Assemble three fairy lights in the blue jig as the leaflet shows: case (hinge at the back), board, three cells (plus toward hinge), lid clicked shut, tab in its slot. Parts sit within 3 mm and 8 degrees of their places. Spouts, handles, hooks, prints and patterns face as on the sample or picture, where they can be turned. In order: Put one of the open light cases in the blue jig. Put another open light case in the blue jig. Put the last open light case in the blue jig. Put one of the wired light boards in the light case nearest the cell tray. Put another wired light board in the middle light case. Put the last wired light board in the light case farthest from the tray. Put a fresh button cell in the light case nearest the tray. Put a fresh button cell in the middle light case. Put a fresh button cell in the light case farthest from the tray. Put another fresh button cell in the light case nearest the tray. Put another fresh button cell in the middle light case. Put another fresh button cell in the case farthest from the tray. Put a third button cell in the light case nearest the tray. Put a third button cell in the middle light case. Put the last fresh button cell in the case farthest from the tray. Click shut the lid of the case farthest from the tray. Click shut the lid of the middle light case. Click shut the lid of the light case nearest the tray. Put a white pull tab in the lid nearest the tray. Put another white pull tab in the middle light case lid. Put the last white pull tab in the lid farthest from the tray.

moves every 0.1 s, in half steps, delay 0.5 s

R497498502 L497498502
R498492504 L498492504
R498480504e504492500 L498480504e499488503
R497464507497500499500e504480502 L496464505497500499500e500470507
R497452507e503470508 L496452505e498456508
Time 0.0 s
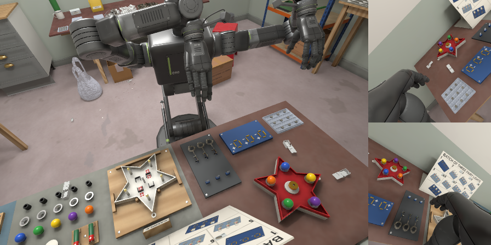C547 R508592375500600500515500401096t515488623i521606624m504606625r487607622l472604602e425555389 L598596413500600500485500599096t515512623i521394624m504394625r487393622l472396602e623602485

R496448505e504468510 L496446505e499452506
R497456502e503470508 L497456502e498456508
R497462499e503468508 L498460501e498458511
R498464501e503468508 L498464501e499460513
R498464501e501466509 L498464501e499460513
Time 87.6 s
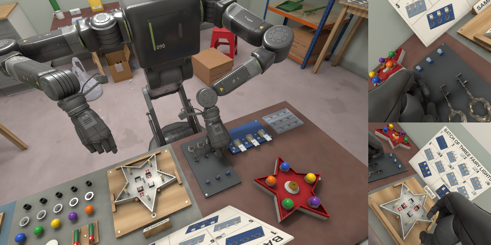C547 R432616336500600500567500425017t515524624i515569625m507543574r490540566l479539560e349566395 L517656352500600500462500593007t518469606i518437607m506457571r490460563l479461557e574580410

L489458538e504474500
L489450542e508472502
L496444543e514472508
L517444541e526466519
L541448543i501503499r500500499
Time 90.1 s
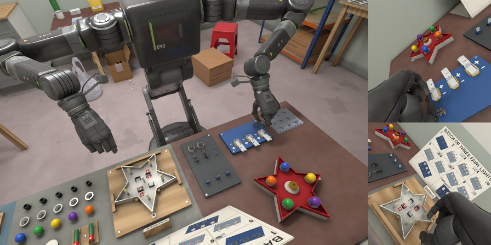C547 R432616336500600500567500425017t515524624i515569625m507543574r490540566l479539560e348565395 L565645379500600500462500593007t518468606i518437607m506456567r490459560l479460554e605568456

L502502499
hold
hold
hold
L501502502499500503500
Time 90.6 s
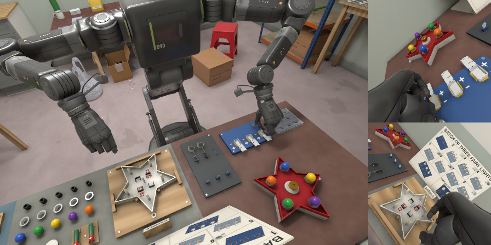C547 R432616336500600500567500425017t515524624i515569625m507543574r490540566l479539560e349565395 L567651372500600500462500593007t518468606i518437607m506456567r490459560l479460554e604570451

L501504502499500506500
L501506502
L501506502
L501504502
L501502502
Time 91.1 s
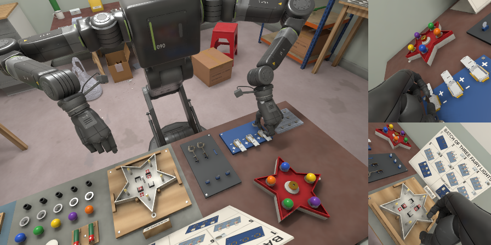C547 R432616336500600500567500425017t515524624i515569625m507543574r490540566l479539560e349565395 L568651372500600500462500593007t518468606i518437607m506456567r490459560l479460554e604570451

hold
L503500501
L503500501
L503502501
hold
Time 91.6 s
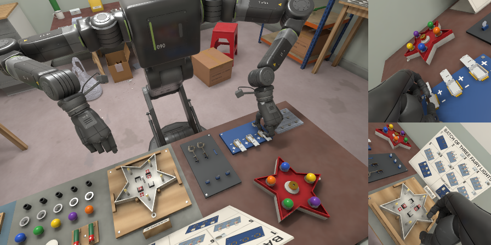C547 R432616336500600500567500425017t515524624i515569625m507543574r490540566l479539560e349565395 L568653372497600500462499593007t518468606i518437607m506456567r490459560l479460554e604571452

hold
L498500501
hold
hold
L501502502
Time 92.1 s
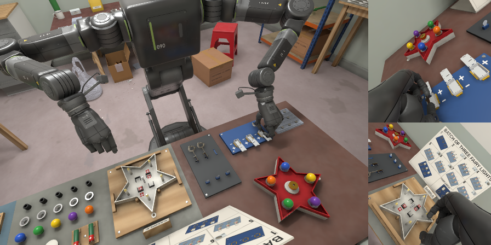C547 R432616336500600500567500425017t515524624i515569625m507543574r490540566l479539560e349565395 L568653372497600500462499593007t518468606i518437607m506456567r490459560l479460554e604571452

hold
hold
hold
Lt500499500
Lt500499500i500501500
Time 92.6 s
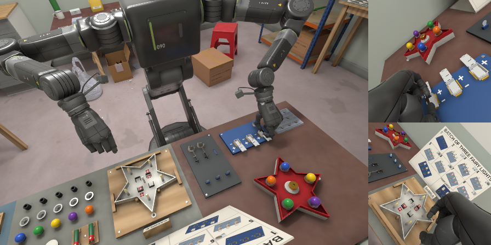C547 R432616336500600500567500425017t515524624i515569625m507543574r490540566l479539560e349565395 L568654372497600500462499593007t518468606i518437607m506456567r490459560l479460554e604571452

Lt500501500i500499500
L503498501
L502496499i500499500
L503492498496502498500t500501500
L506490494491502494500m500501503r500500502l500500502
L509492492487500491500t500501501m500501505l500502503
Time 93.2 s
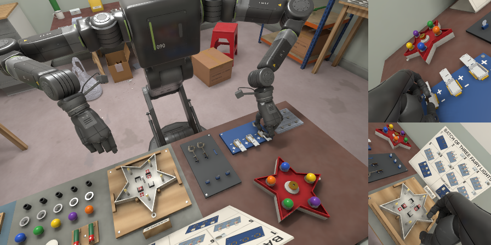C547 R432616336500600500567500425017t515524624i515569625m507543574r490540566l479539560e349565395 L568654372497600500462499593007t518468606i518437608m506456567r490459560l479460554e604571452

L512496490486500492500m500501505l500501504
L510500494489500493500m500500504r500500502
L507504496492500495500
L502508499r500500502l500500501
L500508500r499500502
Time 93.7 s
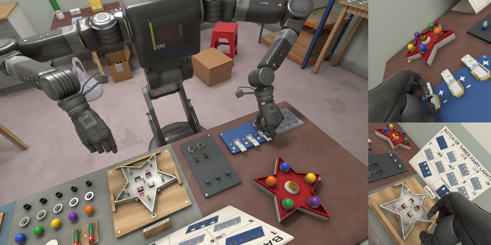C547 R432616336500600500567500425017t515524624i515569625m507543574r490540566l479539560e349565395 L568653372499600498463501593009t518469605i518436608m506456567r490459560l479460554e604571453

hold
L503498501t499501500
L503488501r500501501
L501478502e503482501
L501476502e502480499
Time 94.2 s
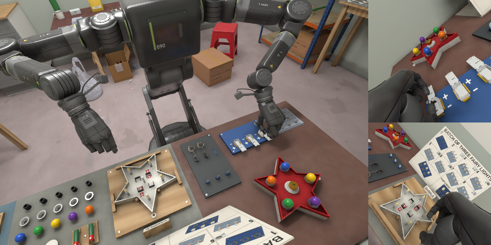C547 R432616336500600500567500425017t515524624i515569625m507543574r490540566l479539560e349565395 L571653369505599489464512592009t518470606i518436608m506457574r490459564l478461559e604574454

L500480500e502490503
hold
hold
hold
hold
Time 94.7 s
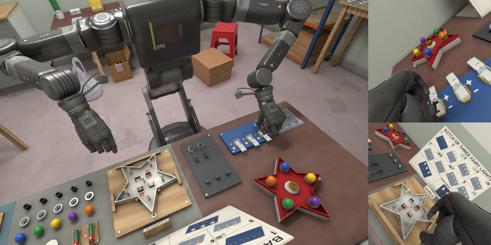C547 R432616336500600500567500425017t515524624i515569625m507543574r490540566l479539560e349566395 L571651369505599488464512592010t517471606i518436608m506457574r490460566l478461559e604572454

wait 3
L500506500
L500512500
L500516500
L500516500
L500514500
L500510500
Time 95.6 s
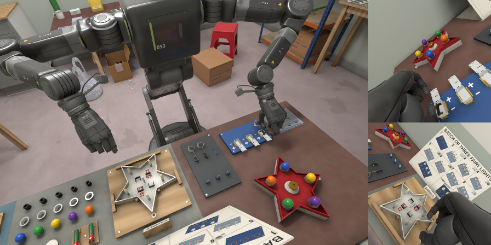C547 R432616336500600500567500425017t515524624i515569625m507543574r490540566l479539560e348566395 L571649369505599489464512592010t517471606i518436608m506457574r490460566l478461559e604571454

L500506500
hold
L501496502
L501484502
L501476502
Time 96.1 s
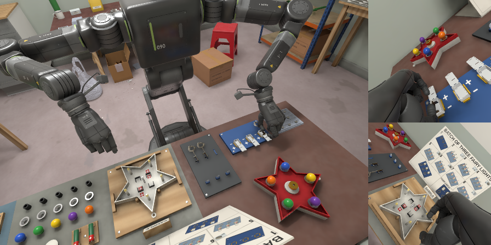C547 R432616336500600500567500425017t515524624i515569625m507543574r490540566l479539560e348566395 L571653369505599489464512592010t517471606i518436608m506457574r490460566l478461559e604574453

L501474502
hold
L500494500
hold
hold
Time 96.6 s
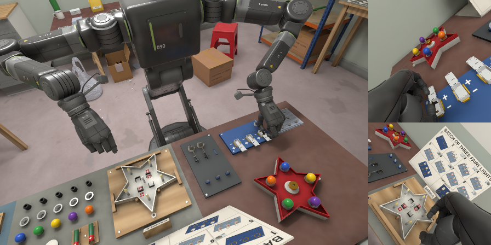C547 R432616336500600500567500425017t515524624i515569625m507543574r490540566l479539560e349566395 L570653369505599489464512592009t517470606i518436608m506457574r490460566l478461559e604573453

L501506502
L501512502
L501516502500502500500
L500516500
L500514500e497500492
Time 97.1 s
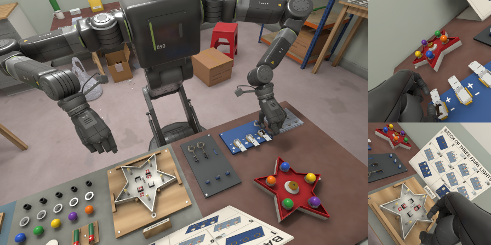C547 R432616336500600500567500425017t515524624i515569625m507543574r490540566l479539560e349566395 L570649369505599488464512592010t517471606i518436608m506457574r490460566l478461559e604572454

L501510502
L501504502
hold
L501496502
L501486502
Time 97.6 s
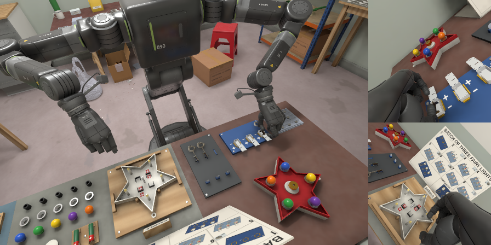C547 R432616336500600500567500425017t515524624i515569625m507543574r490540566l479539560e349566395 L570653369504599489464512593010t517471606i518436608m506457574r490460566l478461559e604574454

L500476500
L500474500
L500482500
hold
hold
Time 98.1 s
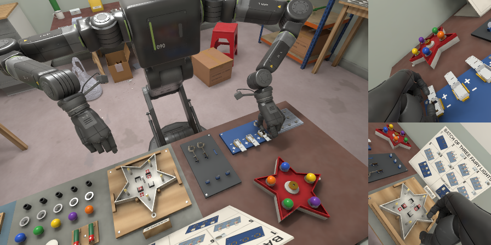C547 R432616336500600500567500425017t515524624i515569625m507543574r490540566l479539560e349565395 L570653369504599489464512593009t517470606i518436608m506457574r490460566l478461559e604573453

hold
L501498502500504500500t500495500i500504500
L499498503501510502500t500498499i500502499l501500500
L500498504503520501500t500499500i500502500
L500500504503528501500
L500500507503534501500t501499499i501503499m500500499r500499499l500500499
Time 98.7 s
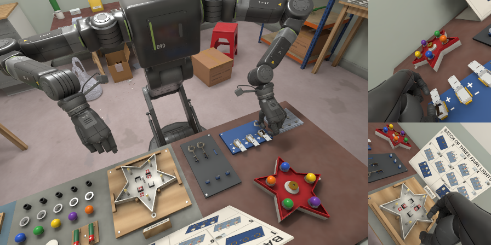C547 R432616336500600500567500425017t515524624i515569625m507543574r490540566l479539560e349565395 L570649369505599489464512593010t517471606i518436608m506457574r490460566l478461559e604571454

L498500508503538501500t500497500i500502500m500500501r500499500l500500501
L500498507503538501500t500499500i500502500m500499500l501500500e503472508
L500500507503538501500m500500501r500500501l500500501
L497500507503538501500t501500500e502486506
L497500507503540501500t501497499i501503499m500500498r500500498l500500498e500490504
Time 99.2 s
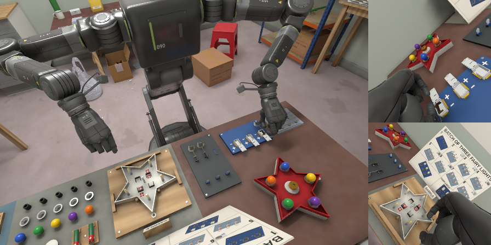C547 R432616336500600500567500425017t515524624i515569625m507543574r490540566l479539560e349565395 L570649370502599490480510597007t517469606i518438608m506457574r490460566l479461559e605570457

L500500507503538501500t500500501i500501500m500499500r500501500l501500500e498478494
L499498506502536499500t500499501m500500501e495470482
L499500506502534499500t499500501i499499501r500500501l500500501e495478482
L499498506502532499500e498500494
L499500506503532498500
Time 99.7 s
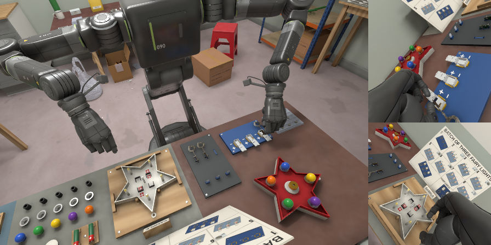C547 R432616336500600500567500425017t515524624i515569625m507543574r490540566l479539560e349566395 L569650372499600492516508598004t518467606i518440608m506457574r490459566l478461560e606564459

L498500508503536498500
L496500509502540499500
L496498509503540501500
L497498507502540499500
L497500507502540499500
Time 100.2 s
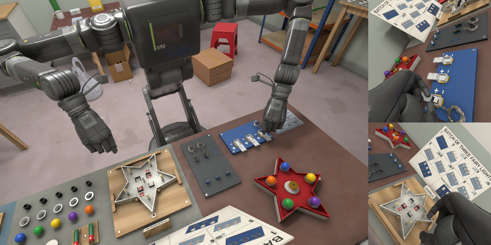C547 R432616336500600500567500425017t515524624i515569625m507543574r490540566l479539560e349566395 L569650373498600495545506589002t517466607i518440608m506457574r490460566l479461559e605560457

L497500507502540499500
L497500507501540497500
L497500507501538497500
L497500507501538497500
L497502507501536497500e492502472
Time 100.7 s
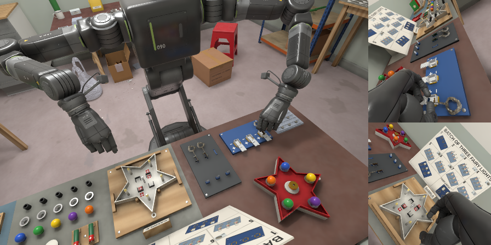C547 R432616336500600500567500425017t515524624i515569625m507543574r490540566l479539560e348566395 L568650375498600498573503568002t517466606i518440608m506457575r490460566l478461560e605568458

L499506506502528499500
L500508504502518499500
L500508504502510499500
L499504503
L500502500
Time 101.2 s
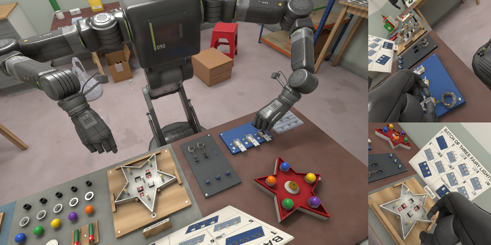C547 R432616336500600500567500425017t515524624i515569625m507543574r490540566l479539560e348566395 L568650377499600499593501537002t517466606i518440608m506457575r490460566l478461560e604572453

hold
hold
hold
L501500502
L501502502
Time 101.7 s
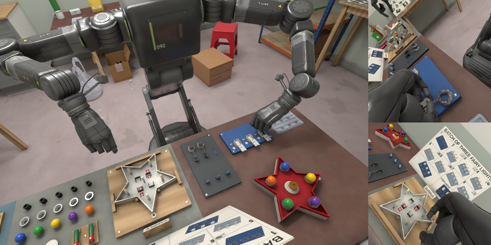C547 R432616336500600500567500425017t515524624i515569625m507543574r490540566l479539560e349565395 L568652377500600501597500525002t517466606i518440608m506457575r490460566l478461560e603572449

L501506502
L500508500
L500510500
L501510502
L501508502
L500506500
hold
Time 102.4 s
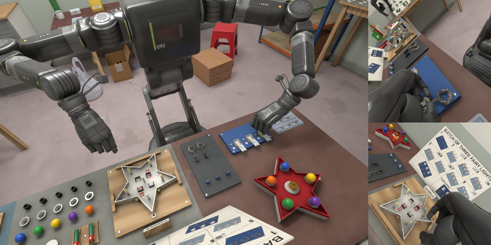C547 R432616336500600500567500425017t515524624i515569625m507543574r490540566l479539560e349565395 L568653377500600500597500526002t517466606i518440608m506457575r490460566l478461560e603573449

hold
L501500502
hold
hold
hold
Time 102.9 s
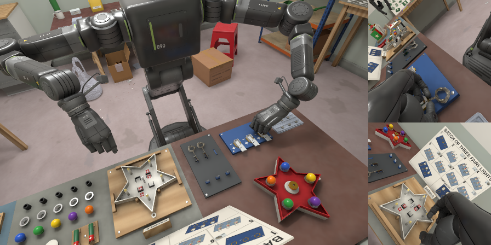C547 R432616336500600500567500425017t515524624i515569625m507543574r490540566l479539560e349565395 L568656377500600501597500526002t517466606i518440608m506457575r490460566l478461560e602574448

Lt500495500i501505500
hold
Li501506500
Li500505499
Lt500502499i500502499
Lt501499497i501503497m500500498r500500498l500500499
Lt501496496i501505496m500500497r500500497l501500497
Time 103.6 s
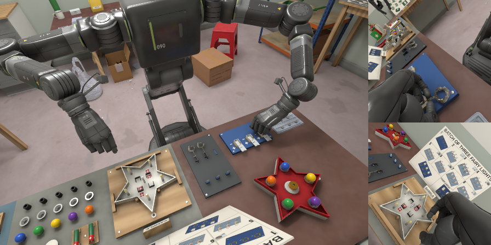C547 R432616336500600500567500425017t515524624i515569625m507543574r490540566l479539560e349565395 L568656377500600501597500526000t517464607i518442608m506457575r490460566l478461560e602575448

Lm500500497
Lt501495498i501505498m500500497r500500497
Lm500500497r500500497l501499498
Lm500500497l501500498
L500496500m500500497r500500497l500500498
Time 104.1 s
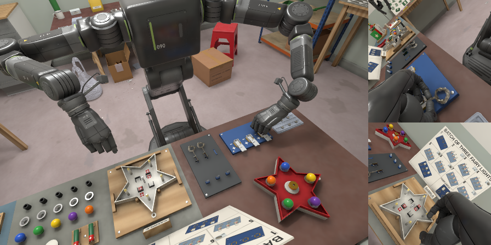C547 R432616336500600500567500425017t515524624i515569625m507543574r490540566l479539560e349565395 L568656377500600501597500526000t518463605i519446607m506457574r490460565l478461559e602575448

L500494500t500495498m500500497l500500498
L498492501
L499492503m500500497r500499497l500499498
L501492502
hold
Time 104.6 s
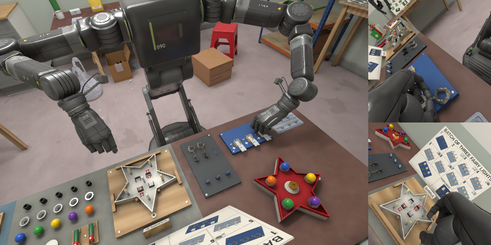C547 R432616336500600500567500425017t515524624i515569625m507543574r490540566l479539560e349565395 L568656377500600501597500526000t518462605i520447607m507457569r490460561l479460555e602575448

L500496500i500506497m500499498r500499499l500499499
hold
hold
Lt501495498m500499499r499499499l500499499
L501500502498500501500
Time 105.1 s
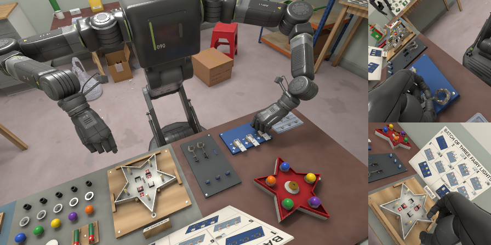C547 R432616336500600500567500425017t515524624i515569625m507543574r490540566l479539560e349565395 L568655377500600500597500526000t517461605i520447608m507457565r490459557l479459552e602574449

L501500502498500504500
L501502502497498507500
L500502500496498512500
L501504502493498516500
L501504502490496518500
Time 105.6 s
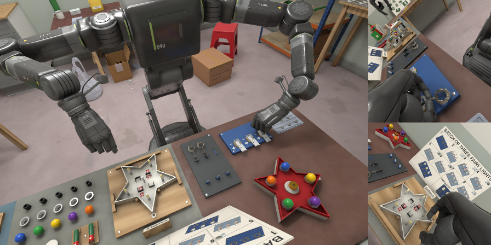C547 R432616336500600500567500425017t515524624i515569625m507543574r490540566l479539560e349565395 L568654377500600500597500526000t517462605i519447608m507455563r490458556l478458551e602574449

L501504502492496517500
L501502502493498516500
hold
L500498500498500504500
Le501494497
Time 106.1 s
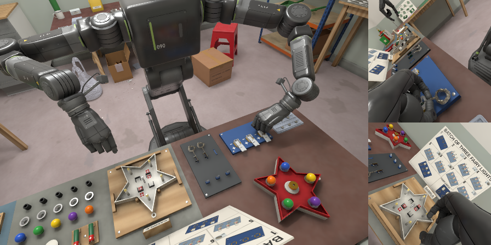C547 R432616336500600500567500425017t515524624i515569625m507543574r490540566l479539560e349565395 L567655377490599496596511527000t517462605i519447608m507455562r490458556l478458551e603577451

hold
hold
hold
L500500500500498500500
L500500500499498503500
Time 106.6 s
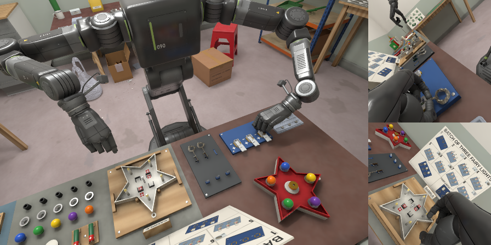C547 R432616336500600500567500425017t515524624i515569625m507543574r490540566l479539560e348565395 L567656377481598492594521528000t517462605i519447608m507455562r490458556l478458551e603581453

L498500501498496504500
L498500501498494504500
L497500499499494506500
L497500499497494507500
L497500499496494505500
